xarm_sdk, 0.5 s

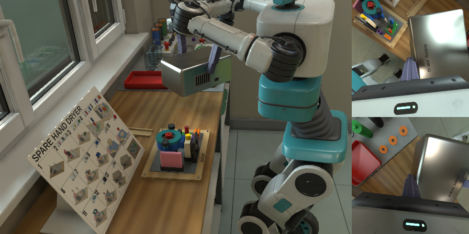R 508 -173 210, -7 5 -100, -82 56 9, 0. L 352 -72 207, 24 21 -95, 81 -58 8, 0. Base. Camera -64 1189 764, 37 -79 -50, -92 -38 -8
right.set_servo_cartesian([507.6, -173.4, 209.5, 175.1, -0.1, -124.2])
right.set_gripper_position(0)
left.set_servo_cartesian([352.3, -71.9, 207.1, 175.5, -17.7, 55.5])
left.set_gripper_position(0)
base.move(0.0, 0.0, 0.0)

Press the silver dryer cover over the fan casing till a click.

right.set_servo_cartesian([503.9, -170.6, 211.1, 174.2, -0.1, -123.9])
right.set_gripper_position(2)
left.set_servo_cartesian([356.3, -74.1, 209.8, 174.2, -17.8, 55.9])
base.move(0.0, 0.0, 1.7)
